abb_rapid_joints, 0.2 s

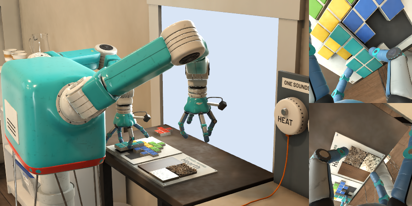R joints 122 67 -119 116 -65 63 70, 410 -253 163, 0 0 -100, -97 24 0, 61, tips 0 -37 123, 96 0 108, 0 37 123, -96 0 108. L joints 85 41 -88 127 -99 77 18, 307 102 37, 0 1 -100, 8 -100 -1, 44, tips 0 29 122, 94 0 109, 0 -29 122, -97 0 107. Torso joints 432. Base. Camera -405 -1605 699, 43 87 -26, 89 -45 -2
T_ROB_R: MoveAbsJ [121.7,67.4,-119.1,115.9,-65.3,62.9,70.2], vmax, fine, tool0;
T_ROB_R: g_MoveTo 60.9;
T_ROB_R: Set_thumb [0.0,-37.0,122.8];
T_ROB_R: Set_index [96.1,0.0,108.4];
T_ROB_R: Set_middle [0.0,37.3,123.0];
T_ROB_R: Set_ring [-96.1,0.0,108.4];
T_ROB_L: MoveAbsJ [85.0,40.8,-88.0,126.6,-99.3,76.9,18.5], vmax, fine, tool0;
T_ROB_L: g_MoveTo 44.4;
T_ROB_L: Set_thumb [0.0,28.9,122.4];
T_ROB_L: Set_index [94.3,0.0,109.2];
T_ROB_L: Set_middle [0.0,-28.9,122.5];
T_ROB_L: Set_ring [-96.8,0.0,107.3];
Set_torso [431.8];
Set_base [0.0,0.0,0.0];

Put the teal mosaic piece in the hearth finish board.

T_ROB_R: g_MoveTo 61.0;
T_ROB_R: Set_thumb [0.0,-37.0,122.7];
T_ROB_R: Set_index [96.0,0.0,108.5];
T_ROB_R: Set_middle [0.0,37.0,122.9];
T_ROB_R: Set_ring [-96.0,0.0,108.5];
T_ROB_L: MoveAbsJ [84.2,40.6,-88.5,126.4,-100.4,76.6,18.5], vmax, fine, tool0;
T_ROB_L: g_MoveTo 29.7;
T_ROB_L: Set_thumb [0.0,2.8,109.8];
T_ROB_L: Set_index [97.5,0.0,106.5];
T_ROB_L: Set_middle [0.0,6.3,103.5];
T_ROB_L: Set_ring [-98.5,0.0,105.7];
